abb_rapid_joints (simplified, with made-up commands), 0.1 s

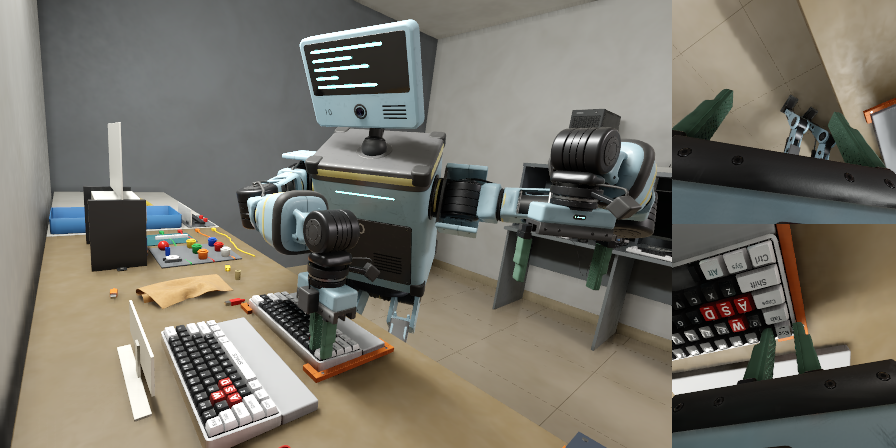R joints 111 -8 -82 57 -102 94 92, 555 83 46, 0 0 -100, 48 88 -1, 22. L joints 136 81 -85 115 -78 108 -125, 401 432 208, 1 0 -100, 34 -94 0, 110. Torso joints 375. Base. Camera 1053 303 375, -90 -39 -20, -41 91 9
T_ROB_R: MoveAbsJ [111.1,-7.7,-81.6,56.8,-101.9,93.7,92.2], v10, fine, tool0;
T_ROB_R: g_MoveTo 21.9;
T_ROB_L: MoveAbsJ [136.3,80.9,-84.7,114.5,-78.4,108.4,-124.7], v10, fine, tool0;
T_ROB_L: g_MoveTo 110.0;
Set_torso [374.5];
Set_base [0.0,0.0,0.0];

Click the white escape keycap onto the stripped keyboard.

T_ROB_R: MoveAbsJ [111.3,-7.4,-81.3,57.2,-101.6,93.7,92.2], v20, fine, tool0;
T_ROB_R: g_MoveTo 31.9;
Set_base [0.0,0.1,0.0];
